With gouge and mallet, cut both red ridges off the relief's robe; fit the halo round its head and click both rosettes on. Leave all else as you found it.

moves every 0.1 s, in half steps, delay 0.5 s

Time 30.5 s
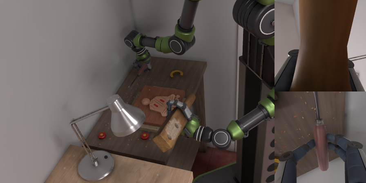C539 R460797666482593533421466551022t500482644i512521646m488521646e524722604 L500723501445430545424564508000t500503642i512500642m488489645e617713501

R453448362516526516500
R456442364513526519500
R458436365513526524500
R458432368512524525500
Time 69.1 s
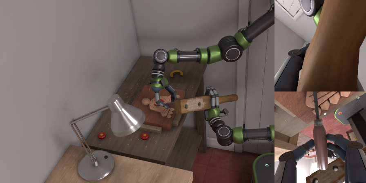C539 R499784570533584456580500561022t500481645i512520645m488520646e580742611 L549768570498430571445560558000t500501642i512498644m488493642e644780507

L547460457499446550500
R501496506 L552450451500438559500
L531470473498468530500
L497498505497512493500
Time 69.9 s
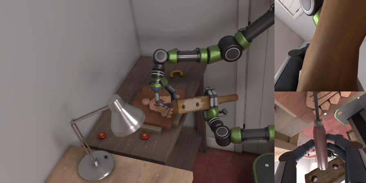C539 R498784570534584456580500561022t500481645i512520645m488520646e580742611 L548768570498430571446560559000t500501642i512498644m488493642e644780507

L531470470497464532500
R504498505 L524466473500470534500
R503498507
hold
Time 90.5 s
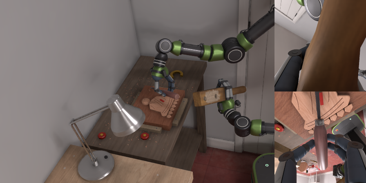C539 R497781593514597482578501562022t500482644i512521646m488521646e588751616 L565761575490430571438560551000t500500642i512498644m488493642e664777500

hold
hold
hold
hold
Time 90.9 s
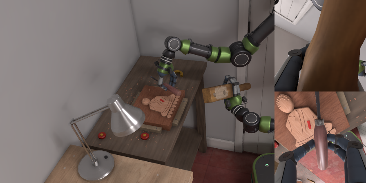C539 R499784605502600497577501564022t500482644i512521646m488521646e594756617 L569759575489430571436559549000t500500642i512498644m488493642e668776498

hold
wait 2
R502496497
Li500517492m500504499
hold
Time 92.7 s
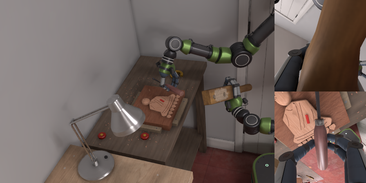C539 R503782598509599488576501565022t500482644i512521646m488521646e593756616 L569760573489430571438560550000t500500642i512498644m488492642e668776498

R516520467
R503524492490500490500 Li500518490m500505498
R497520505
R495514511
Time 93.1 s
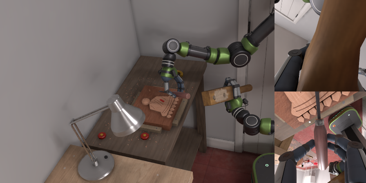C539 R510780579529589466574502568022t500482644i512521646m488521646e591754614 L569761573489430570438560550000t500500642i512498644m488492642e668776498

R493506510
R494500508
R495498507
R498498506t500524489m500479492
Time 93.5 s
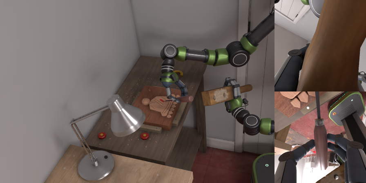C539 R512783575537583458574501568022t500482644i512521646m488521646e590753614 L569761573489430570438560550000t500500642i512498644m488492642e668776498

hold
hold
hold
hold
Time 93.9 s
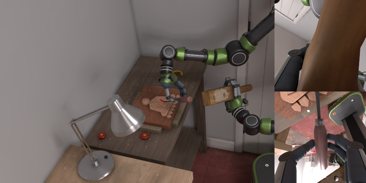C539 R511784576537583458574501568022t500482644i512521646m488521646e589752614 L570761573489430570438560550000t500500642i512498644m488492642e668776498

hold
L500496503
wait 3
R502500504
hold
L502496504
hold
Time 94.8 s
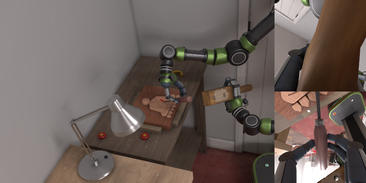C539 R511784576537583458574501568022t500482644i512521646m488521646e589752614 L569760573489430570438560550000t500500642i512498644m488492642e668776499

hold
L483510517497496508500
L463524532498496510500
R502500501 L443536546498512496500
L432542555500538473500
R500498503 L427558573500570444500
L427568586501588430500
R502498504 L465534544496546463500
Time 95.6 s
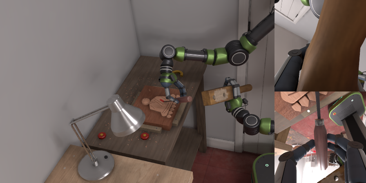C539 R511784577537583458574501568022t500482644i512521646m488521646e589752614 L569761574489430570438560550000t500500642i512498644m488492642e667776499

L511480484492484514500
L553454449492446546500i500515493m500508497
R502498504 L565438443495438560500
L541462465496464534500
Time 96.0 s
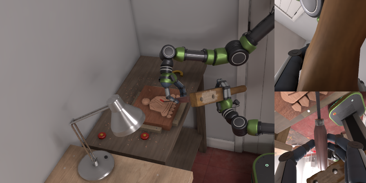C539 R511784576537583458574501568022t500482644i512521646m488521646e589752614 L558769583493429570459566563000t500500642i512498644m488492642e645780506

L499496502498506499500i500516492m500505498
L455536547503554458500
L431564581504586432500
L457542555499558456500
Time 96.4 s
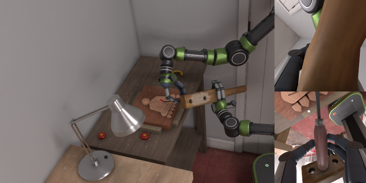C539 R511784577537583458574501568022t500482644i512521646m488521646e589752614 L558769582492430571453566559000t500501642i512498644m488493642e654779503

L503490495494496505500
R505502503 L548456453492450543500
L566440444495438560500
L548456460496456541500
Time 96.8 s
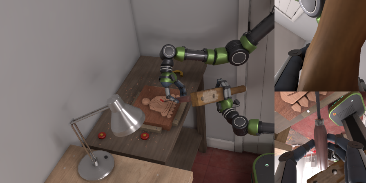C539 R511784577537583458574501568022t500482644i512521646m488520646e589752615 L558769582493429570456565562000t500501642i512498644m488493642e646780506

L507488493499498504500
L462528537503544465500
L433560578504582435500
L450550565501566447500
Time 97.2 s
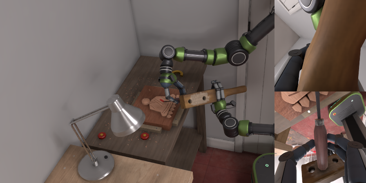C539 R511784577537583458574501568022t500482644i512521646m488521646e589752614 L558769583492430571455566560000t500501642i512498644m488493642e653779503

L494500508495508494500
L542458458491456538500
L563442444493440559500
R501498506 L554450455494450547500
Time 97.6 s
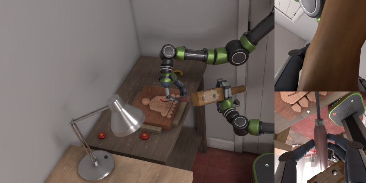C539 R511784577537583458574501568022t500482644i512521646m488520646e588751615 L559768582493429570453565560000t500501642i512498644m488493642e648780505

L516484487498488513500
R500500503 L472520529501536474500
R500500500 L438556571504576439500
R499500502 L441556571501576440500
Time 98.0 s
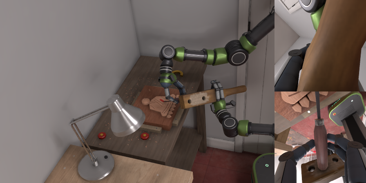C539 R511784577537583458574501568022t500482644i512521646m488521646e589752615 L557769583492430571458567561000t500501642i512498644m488493642e652779504

L483512520497522483500
R502498504 L532464464493464531500
L562446446494442554500
L559444451495444553500
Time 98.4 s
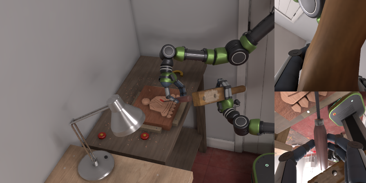C539 R511784577537583458574502568022t500482644i512521646m488521646e588751615 L559767581492429570451564559000t500501642i512498644m488493642e649780505

L524476480496480519500
L479512519500524483500
L444550563504568446500
L436562577502582435500
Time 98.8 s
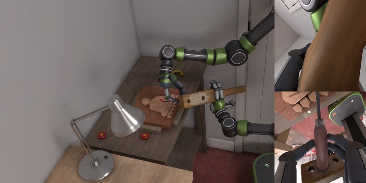C539 R510784577537583458574501568022t500482644i512521646m488520646e589752615 L556770584492430571460568562000t500501642i512498644m488493642e651780504

R499500504 L474522533497534473500
L523472474493472524500
L560450446493444551500
R502496504 L563442444494440557500
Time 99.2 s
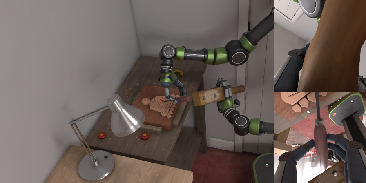C539 R511784577537583458574501568022t500482644i512521646m488520646e588751615 L560767581492430570449564558000t500501642i512498644m488493642e650780504

L533468474496472527500
L489504512500516490500
L448542556503562451500
L432564579504586432500
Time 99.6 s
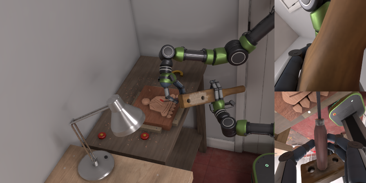C539 R510784577537583458574501568022t500482644i512521646m488520646e588751615 L555772585492431572467570564000t500501642i512498644m488492642e645780506

L465532544498546464500
L514480483494484515500
L554454450492446546500
L565440443495438560500
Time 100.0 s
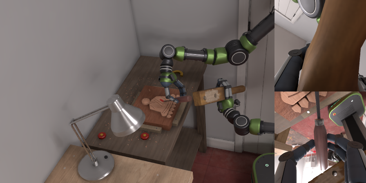C539 R511784577537583458574501568022t500482644i512521646m488520646e588751615 L561766580491430571443562554000t500501642i512498644m488493642e656779502

R502498504 L540462467496464534500
L499496502500506497500
L455536547503554458500
R500500500 L431566581504586432500
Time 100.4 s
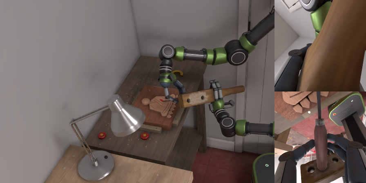C539 R510784577537583458574501568022t500482644i512521646m488520646e588751615 L555772586492431572469570564000t500501642i512498644m488492642e644780506

R499498502 L457542555499558456500
R500498503 L502490497494496505500
L534464463493464531500
R502498504 L531460466497470532500
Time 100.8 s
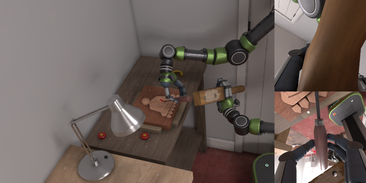C539 R511784578537583458574502568022t500482644i512521646m488521646e588751615 L560766580491430570445562556000t500501642i512498644m488493642e652779503

hold
hold
hold
hold
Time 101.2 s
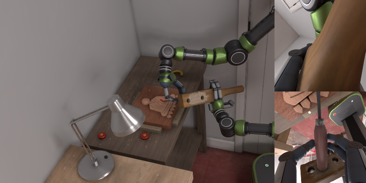C539 R510784577537583458574501568022t500482644i512521646m488520646e588751615 L554772586492431572470570565000t500501642i512499644m488492642e643780507

R502498501
hold
hold
L504496501
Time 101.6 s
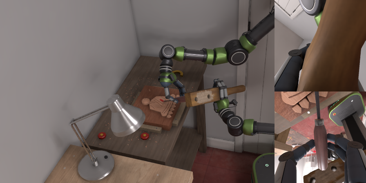C539 R510784577537583458574501568022t500482644i512521646m488520646e588751615 L558767582492430571453565559000t500501642i512498644m488493642e651780504

hold
hold
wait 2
R500498503
R502498504500502500500
